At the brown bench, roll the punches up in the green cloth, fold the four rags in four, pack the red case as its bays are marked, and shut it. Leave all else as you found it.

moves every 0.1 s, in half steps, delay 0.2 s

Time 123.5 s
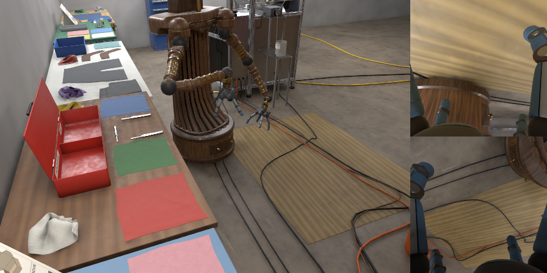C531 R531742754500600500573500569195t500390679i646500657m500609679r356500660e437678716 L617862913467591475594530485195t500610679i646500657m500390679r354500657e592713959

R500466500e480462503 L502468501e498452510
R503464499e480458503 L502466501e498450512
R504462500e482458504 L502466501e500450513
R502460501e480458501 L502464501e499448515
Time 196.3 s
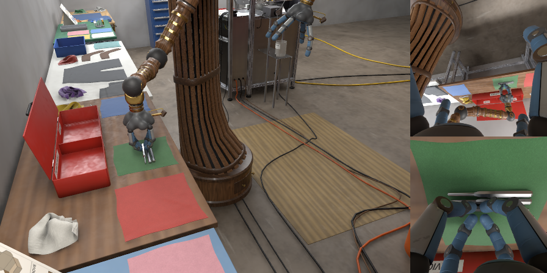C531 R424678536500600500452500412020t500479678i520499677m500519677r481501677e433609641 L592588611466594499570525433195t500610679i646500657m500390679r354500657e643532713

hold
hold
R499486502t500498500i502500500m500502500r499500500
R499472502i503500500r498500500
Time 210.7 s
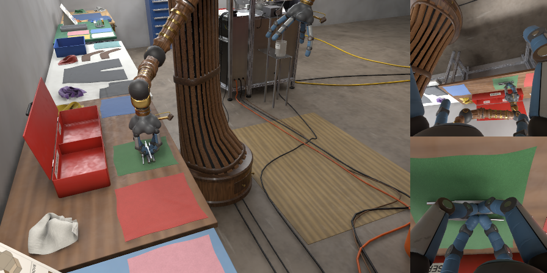C531 R432677526500600500452500412010t500485675i515496675m497515676r485504676e432604631 L592589611466594499570525433195t500610679i646500657m500390679r354500657e643532713

Rt500491503i508504503m503508503r492496503
Rt500491503i509504503m503509503r491497503
Ri508502503
Rt500499501i503501501m500503501r497500501
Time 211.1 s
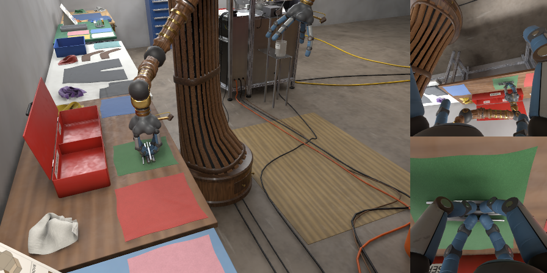C531 R432678526500600501452501412020t500479678i519499677m500519677r481500677e432604631 L592589611466594499570525433195t500610679i646500657m500390679r354500657e643532713

hold
hold
R499488502t500498500i502500500m500502500r498500500
R499478502
R499474502t500496500i503500500m500504500r497500500
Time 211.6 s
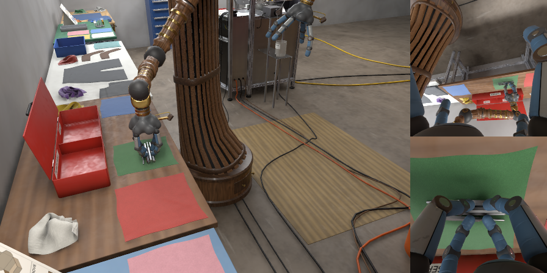C531 R432678526500600500452500412028t500476679i524500679m500524679r476500679e432604631 L592588611466594499570525433195t500610679i646500657m500390679r354500657e643532713

R502478505t500498500m500502500
R513486516t500497500i503500500m500503500r497500500
R525496524500498500500e515520516
R531502531t500497500i503500500m500503500r497500500
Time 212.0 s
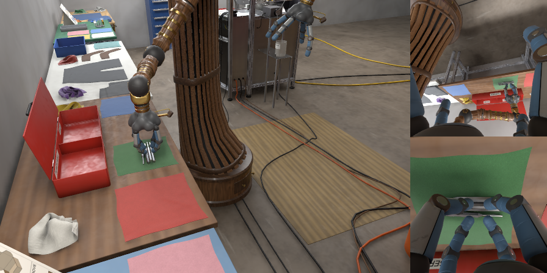C531 R433673526500600500452500412034t500473679i527500679m500527679r473500679e431604631 L592588611466594499570525433195t500610679i646500657m500390679r354500657e643532713

R531502531500498500500
R532500529t500497500i503500500m500503500r497500500
R532500529500498500500
R532502529t500497500i503500500m500503500r497500500
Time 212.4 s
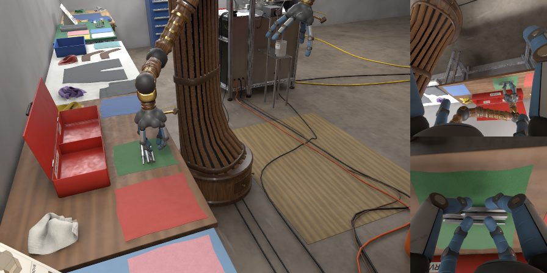C531 R439673532500600500454500411040t500470679i530500679m500529679r470500679e434609637 L593589611466594499570525433195t500610679i646500657m500390679r354500657e643533713

R528504528
R516510519501498498500
R505518508
R499524504
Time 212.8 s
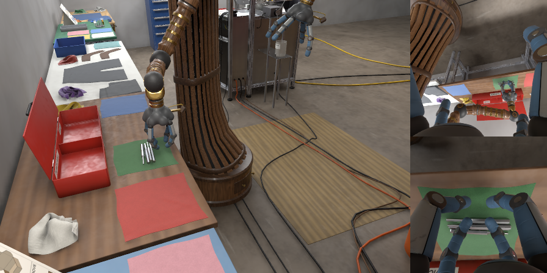C531 R446674537500600499454499411046t500467679i533500679m500532679r468500679e437613642 L592588611466594499570525433195t500610679i646500657m500390679r354500657e643532713

R499522502
R499514502
R499506504
R499504504
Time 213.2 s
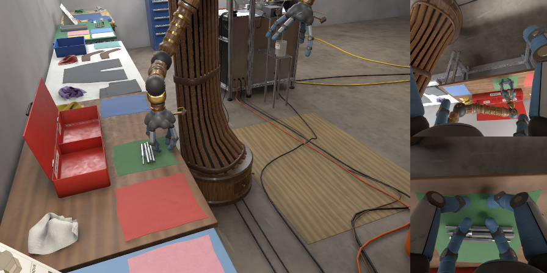C531 R446679538500600500455500411047t500466679i533500679m500533679r467500679e438614643 L592589611466594499570525433195t500610679i646500657m500390679r354500657e643532713

R499504502
R499504502
R499504502
hold
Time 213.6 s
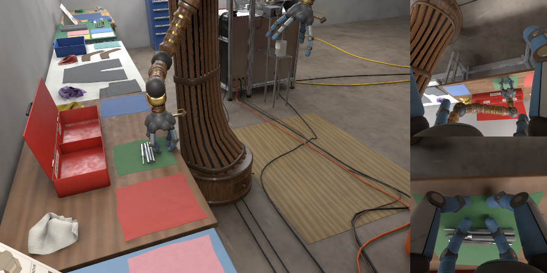C531 R446681538500600500455500411047t500466679i533500679m500533679r467500679e438614643 L593588611466594499570525433195t500610679i646500657m500390679r354500657e643532713

hold
R499502504
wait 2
Rt500502500i498499500m500498500r501500500
Rt500504498i495500498m500494498r505500498
R499502502t500509496i489500495m500488495r511500495
R499502502i490500496
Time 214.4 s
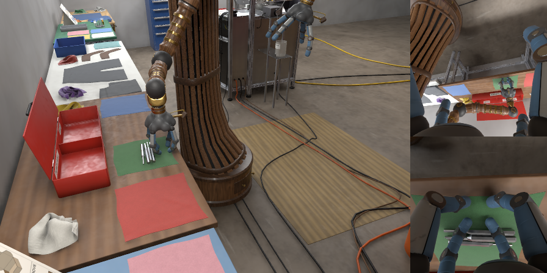C531 R446681538500600500455500411046t500467679i533500679m500533679r467500678e439614643 L593589611466594499570525433195t500610679i646500657m500390679r354500657e643532713

Ri493500497m500493497r508500497
Rt500504499i494500498m500495498r506500498
R499496504t500507497i490500495m500491495r509500496
R497498503t500494503i508500504m500507504r492500504
